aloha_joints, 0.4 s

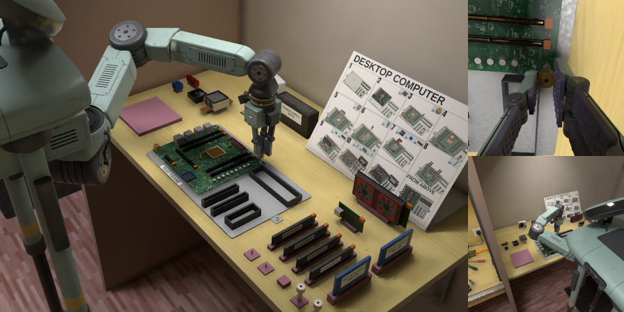R joints -47 109 86 108 71 88 -155, 687 -74 911, 0 0 -100, 100 7 0, 15. Torso joints 617. Base. Camera -71 -976 1761, 48 65 -60, 80 -59 0
[-0.822, 1.907, 1.497, 1.881, 1.233, 1.539, -2.703, 0.13, 0.617, 0.000, 0.000, 0.000]

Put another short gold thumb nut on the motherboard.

[-0.821, 1.897, 1.512, 1.888, 1.247, 1.526, -2.705, 0.06, 0.617, 0.000, 0.000, 0.000]
